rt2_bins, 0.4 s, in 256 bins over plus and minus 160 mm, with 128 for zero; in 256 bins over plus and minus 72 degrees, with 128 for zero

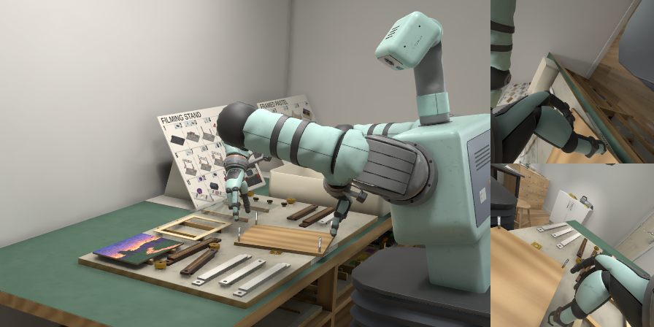R 552 -33 74, -25 -3 -97, -12 99 0, 44, tips 12 -2 104, 18 81 105, 5 29 78. L 315 -82 72, 25 3 -97, -6 100 2, 44, tips 28 3 104, 16 -26 74, 4 -80 105. Base. Camera -310 1445 560, 49 -85 -20, -86 -51 4

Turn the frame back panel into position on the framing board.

0 129 130 112 128 128 131 114 128 128 128 128 128 128 128 128 128 126 125 113 128 128 131 117 128 128 128 128 128 128 128 128 128 128 128 128
